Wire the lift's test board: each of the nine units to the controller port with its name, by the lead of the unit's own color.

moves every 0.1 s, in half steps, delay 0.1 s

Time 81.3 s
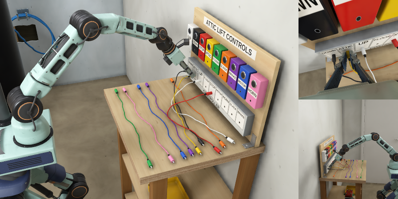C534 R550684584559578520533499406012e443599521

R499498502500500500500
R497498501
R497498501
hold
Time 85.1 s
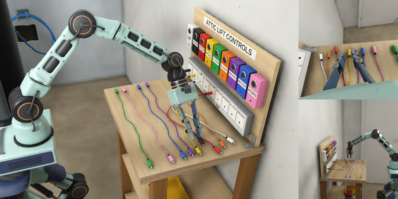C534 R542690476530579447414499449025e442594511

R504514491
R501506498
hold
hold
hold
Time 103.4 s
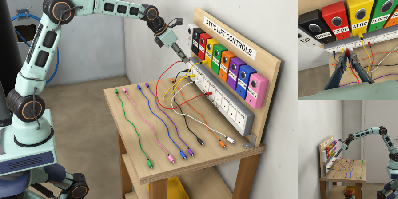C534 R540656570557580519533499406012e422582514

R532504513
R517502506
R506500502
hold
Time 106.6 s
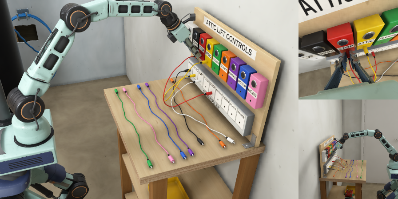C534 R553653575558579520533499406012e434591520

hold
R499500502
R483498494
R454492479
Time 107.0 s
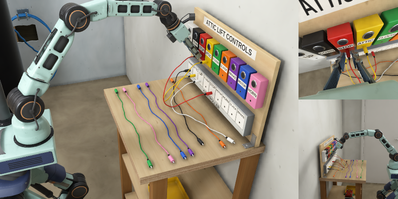C534 R552653574558579520533499406025e434591520

R431488463500508500500
R426492452500520500500
R433500445499530502500
R447504439499536502500
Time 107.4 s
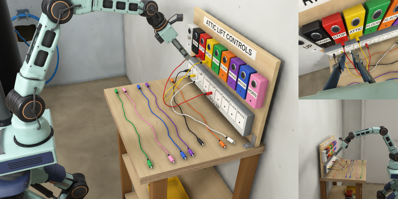C534 R538651566560579514524500403025e421582515

R463508433499540502500
R476514430499540502500
R486520426499540502500
R495522427500538500500
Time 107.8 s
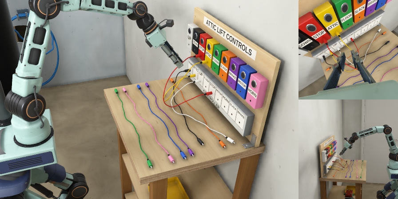C534 R530653551561579497495500400025e411578514

R504524428500538500500
R511524428499538502500
R517526430499540502500
R521528430500538500500
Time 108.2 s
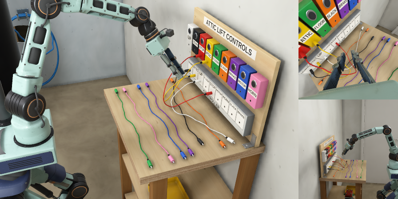C534 R531658536558579480467500406025e412579516

R523530431498538499500e529526536
R524530430498538499500e535530537
R523532436499538502500e541534532
R524532434500538500500
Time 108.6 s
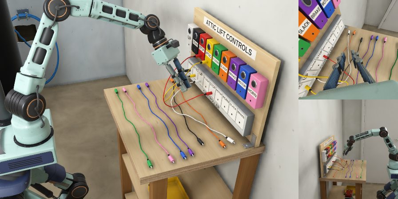C534 R536664521550579464441500419025e418584523

R525534435500536500500
R525538435500538500500
R525542435500538500500
R523544439498538499500
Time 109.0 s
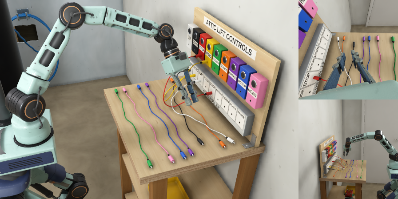C534 R542672506537579451421499439025e430593528

R522548440498532499500
R523556443500524500500
R519556445500516500500
R514552459
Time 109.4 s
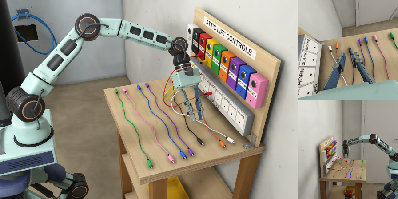C534 R546684493525579444409499458025e443604529

R510542473
R506530483
R501518491
hold
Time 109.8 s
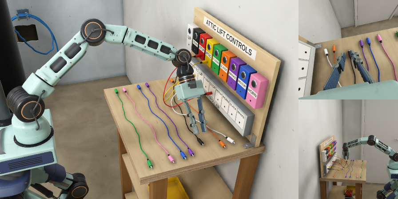C534 R548692488524579443409499459025e447609528

R500500500
hold
hold
hold
R502516494500502500500
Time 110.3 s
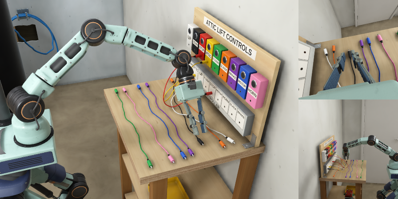C534 R548692487525579443409499459025e447609529

R504532491
R504538491
R502530497
R499522497
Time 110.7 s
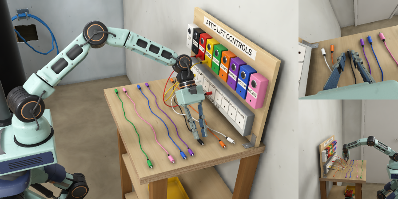C534 R549697486524579443408499460025e449612529

R500514500
hold
hold
R500504500
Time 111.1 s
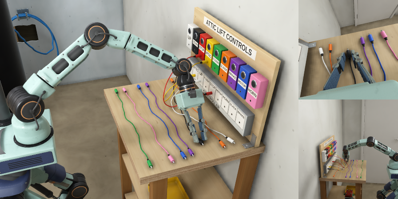C534 R549700486524578443408499460025e450613529

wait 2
R500504500500500500490
R500504500500500500490
R500504500500500500490
R502504501500500500483
hold
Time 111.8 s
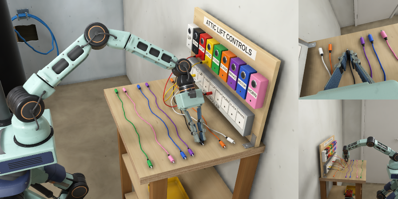C534 R549701486524578443408499460014e450613529

hold
hold
hold
R492490505
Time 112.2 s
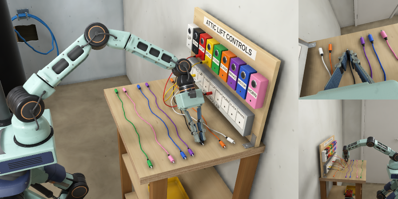C534 R549701486524578443408499460013e450613530

R480470509
R456448512500498500500
R428444515502496501500
R406450516500488500500
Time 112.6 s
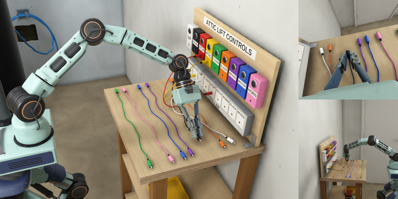C534 R544695487525578443409499459013e445607530

R398460510500480500500
R394470510499476502500
R393476511499474502500
R393478521499472502500
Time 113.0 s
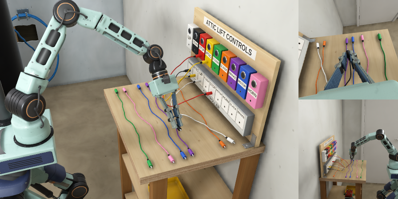C534 R523686490533578448415500447013e422589528

R399476535499472502500
R406472549499472502500
R414468563498472503500
R422468573498472503500
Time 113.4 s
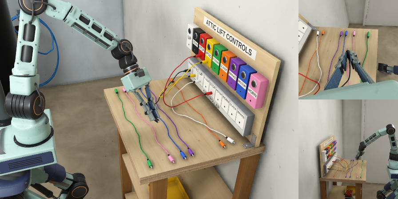C534 R501680498544578456429501429013e398575515

R433466581499470502500
R441464588500470500500
R448464591500472500500
R456462598499472502500
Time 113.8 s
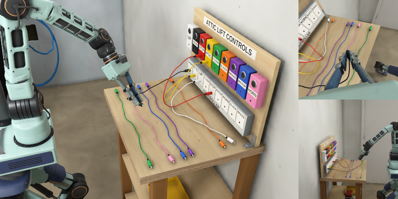C534 R485673515553579467448500415013e394570489

R461460601499470502500
R470462605500470500500
R481462607501470498500
R498464606500468500500
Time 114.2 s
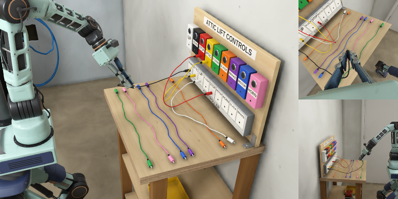C534 R477665536558579479467499405013e394570485

R518466605502468501500
R543472599502468501500
R567476588501468498500e478510581
R585482572501468498500e491514580
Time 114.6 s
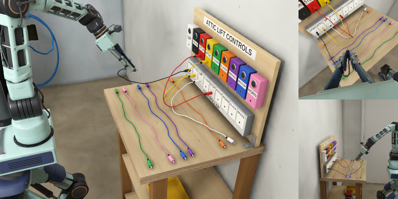C534 R480659559560579493490498401013e390570497

R596486558503468499500e513518568
R604490549504468498500
R608492544502468497500
R609494542501470498500
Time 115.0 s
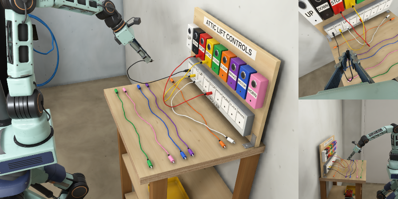C534 R499656573560580507514499401013e392575514

R608498539501476498500
R605500537501484498500
R600502536501490498500
R590504530
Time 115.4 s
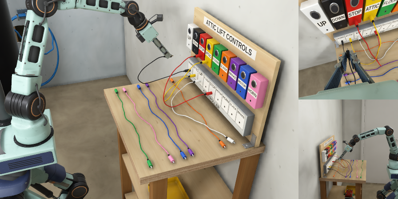C534 R522656582558580518531499405013e408581524

R576506523
R556506517
R540504512
R523502505
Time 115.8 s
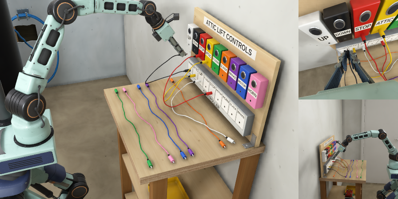C534 R538657588557580519533499406013e422590531

R511500502
R503498499501500498500
R501500498
hold
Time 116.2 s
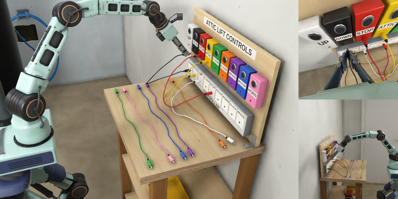C534 R541657589558579519533499406013e424592532

hold
hold
R504488500
R509476501500502500500
R513478501
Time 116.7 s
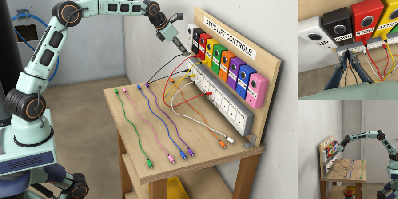C534 R541656589558579519533499406013e424592531

R515486503
R514494504501500498500
R511496505
R511498505
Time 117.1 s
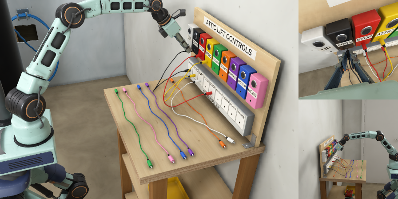C534 R544653589559579519532499405013e427594532

R512500503
R517502504501500498500
R522502507502498497500
R528502509502498494500
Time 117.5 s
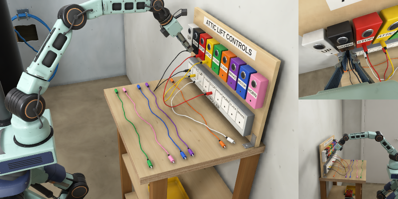C534 R546653590559579519532500405013e429596533

R534504510
R530502510502500494500
R526502507
hold
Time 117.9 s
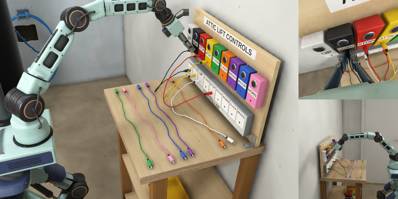C534 R548653590558579520533499406013e431598533

hold
R509500504502500497500
R498500499501500498500
R497500498500500500500
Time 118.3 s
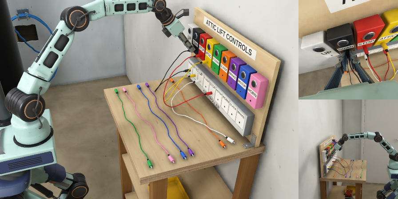C534 R548653590559579520533500405013e431597533

hold
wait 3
R497500498500500500512
hold
hold
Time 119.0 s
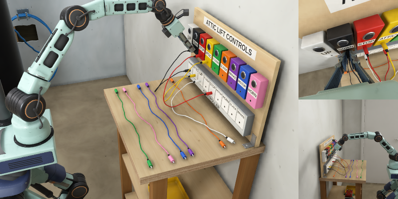C534 R548653590559578520533500406014e430596533

hold
R484496492
R455492478
R432488458500504500500
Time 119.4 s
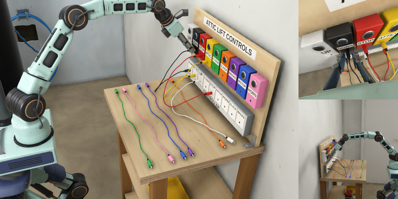C534 R546653590559579520533500406025e428595532

R423492438499512502500
R438500419499522502500
R457508405499530502500
R479516396499534502500
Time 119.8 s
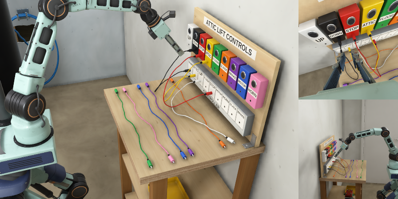C534 R532651577560578515525500403025e413583524

R499522392499534502500e478492498
R515526393499534502500e493500507
R526528398499536502500
R536530397499536502500
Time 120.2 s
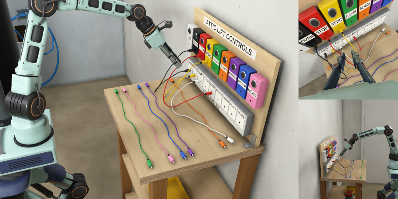C534 R530655554562578500500500400025e407580522

R539532399497534501500
R543532401498534499500
R547532406500534500500
R548534407500534500500
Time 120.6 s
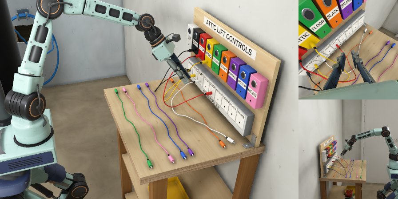C534 R538662532560579484475499403025e413584526

R550536408500532500500
R552540412500532500500
R554544416500532500500
R557548420498532499500
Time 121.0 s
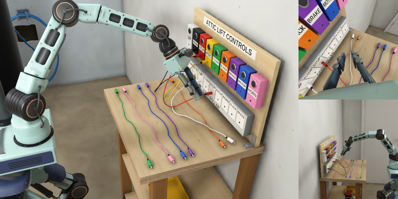C534 R549670512553579470451500413025e427592529

R559550424498532499500
R560552434500526500500
R559554443500516500500
R553552456499508497500
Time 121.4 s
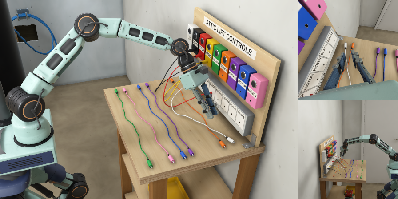C534 R562681496544579458433499426025e445607530

R546544470
R535534482
R524524489
R513514494
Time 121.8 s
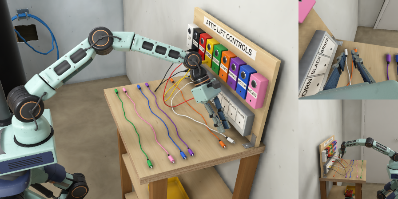C534 R572691488543579456430499429025e455617526

hold
hold
hold
R500500500
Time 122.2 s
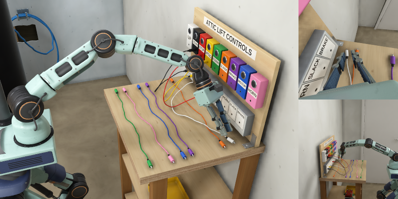C534 R574693488544579456430499429025e457619525

hold
hold
R514504500500496500500
R524510499
R520516499500496500500
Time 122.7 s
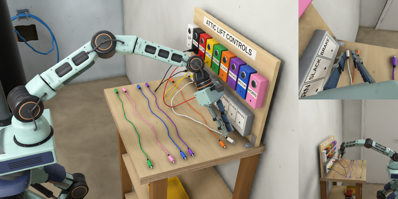C534 R575693488545578457431499427025e458619524

R511520502
R504518500500498500500
R501518498
R500518500
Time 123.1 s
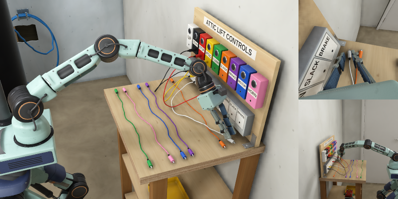C534 R578697488545579458432499426025e460623523

R499518502
R500516500
R500512500
hold
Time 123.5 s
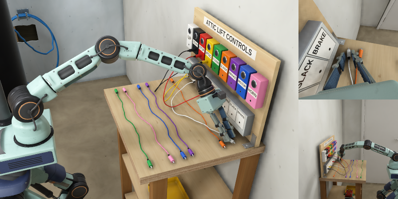C534 R578701488545579458433499426025e461624523

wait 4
R500504500502500501490
R500504500502500501490
R500504500500500500490
R501504503500500500481
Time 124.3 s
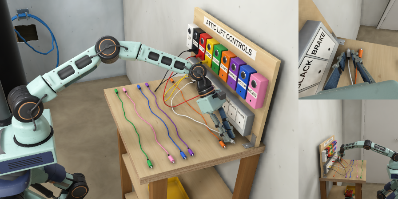C534 R577701487545579458432499426019e461624523

hold
hold
R502502501
hold
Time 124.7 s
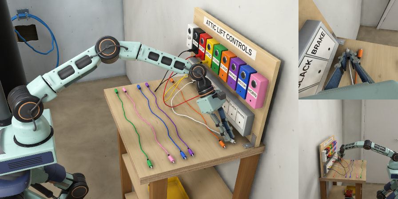C534 R577701487545579458432499426013e461624523

hold
Re503490485
Re504480472
R500502500e506478466
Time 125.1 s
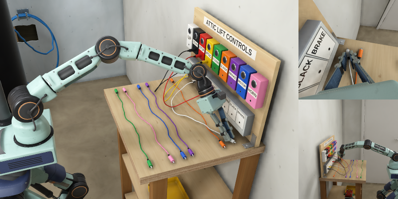C534 R577701488545579457432499426013e461624522

Re506480466
Re506484466
R500500500e506484466
R492482502e495474478
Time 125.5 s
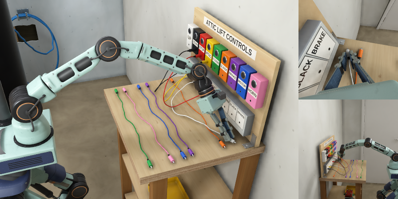C534 R577701488545579457432499426013e462620516

R479460503e479460491
R452444504
R427446503
R410454503500494500500
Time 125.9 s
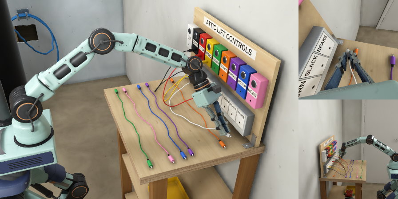C534 R570692488545579458433500426013e457611513

R399464501499490502500
R396474499499488502500
R395480501501486503500
R394482502501484503500
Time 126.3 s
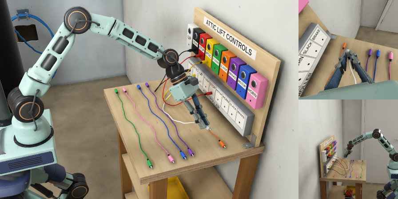C534 R548685489549578462439500420013e438592514

R394484502499484502500
R395486508499484502500e411446461
R396484516499484502500e411452450
R400482526499484502500
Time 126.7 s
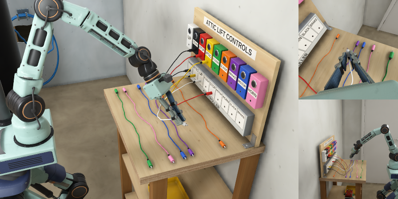C534 R525681490554578469450500413013e418578508

R402480537499484502500
R408478546501484503500
R412476555501484503500
R420476565499482502500
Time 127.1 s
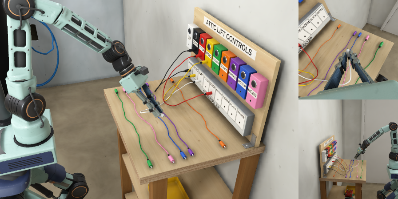C534 R504677499557579476462500408013e399571493

R425476571499482502500
R432474580499484502500
R438472584499484502500
R445474588499482502500
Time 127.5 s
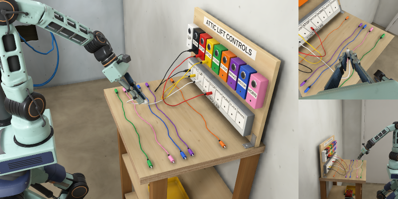C534 R488672515560579484475499403013e389570480

R449472593502482501500
R456472598502484501500
R459474600500482500500
R467474602500482500500
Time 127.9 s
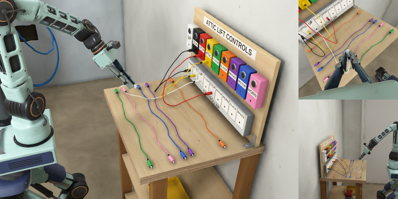C534 R478666535561579492487499401013e387570478

R474474602502482501500
R484474602502482501500
R496476602500480500500
R513476604500480500500
